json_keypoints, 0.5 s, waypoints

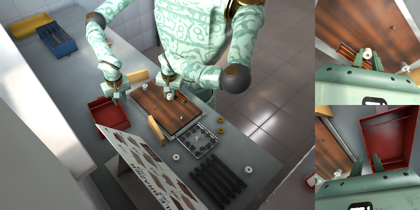R 509 -63 83, 0 -1 -100, 91 -41 1, 30. L 330 76 47, 1 0 -100, 31 -95 0, 24. Base. Camera 865 490 828, -46 -42 -78, -63 78 -5
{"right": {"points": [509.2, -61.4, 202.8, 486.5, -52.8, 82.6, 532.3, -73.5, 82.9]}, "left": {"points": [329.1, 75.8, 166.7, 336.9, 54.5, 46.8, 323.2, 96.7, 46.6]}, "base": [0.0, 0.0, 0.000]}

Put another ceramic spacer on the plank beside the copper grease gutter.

{"right": {"points": [509.2, -61.5, 202.7, 486.5, -52.8, 82.6, 532.3, -73.6, 82.9]}, "left": {"points": [329.6, 73.7, 158.4, 339.4, 48.3, 38.2, 322.2, 101.0, 38.5]}, "base": [-0.1, 0.0, 0.000]}
